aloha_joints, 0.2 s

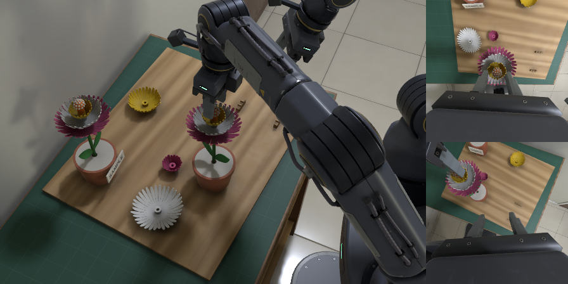R joints -14 -9 -1 117 -22 53 5, 389 -208 292, 41 11 -91, 25 -97 0, 54. L joints -34 46 13 62 -26 84 32, 490 -79 282, 7 -2 -100, -26 -96 0, 40. Torso joints 503. Base. Camera 333 591 1087, 14 -58 -80, -97 -23 0
[-0.586, 0.802, 0.218, 1.082, -0.449, 1.466, 0.565, 0.36, -0.248, -0.160, -0.016, 2.040, -0.386, 0.927, 0.082, 0.49, 0.503, 0.000, 0.000, 0.000]

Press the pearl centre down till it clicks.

[-0.581, 0.799, 0.215, 1.119, -0.456, 1.423, 0.573, 0.36, -0.248, -0.160, -0.016, 2.039, -0.386, 0.926, 0.082, 0.49, 0.503, 0.000, 0.000, 0.000]
